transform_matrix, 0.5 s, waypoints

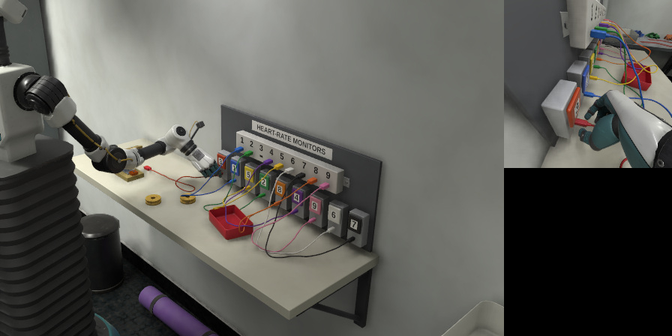R 562 -448 915, 50 -20 -84, -37 -93 0, 9, tips 15 29 124, 16 65 125, 6 43 73, -10 41 64, -21 39 59. Base. Camera -1085 -1590 1829, 79 47 -41, 51 -86 1
matrix: 0.783 -0.375 0.497 0.562 -0.318 -0.927 -0.199 -0.448 0.536 -0.003 -0.845 0.915; gripper: 0.009; thumb: 0.015 0.029 0.124; index: 0.016 0.065 0.125; middle: 0.006 0.043 0.073; ring: -0.010 0.041 0.064; little: -0.021 0.039 0.059
base: 0.000 0.000 0.000

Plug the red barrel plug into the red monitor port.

matrix: 0.798 -0.338 0.500 0.556 -0.286 -0.941 -0.179 -0.445 0.531 0.000 -0.848 0.912; gripper: 0.010; thumb: 0.014 0.029 0.124; index: 0.015 0.064 0.125; ring: -0.010 0.040 0.066; little: -0.021 0.039 0.060
base: 0.000 0.000 0.001
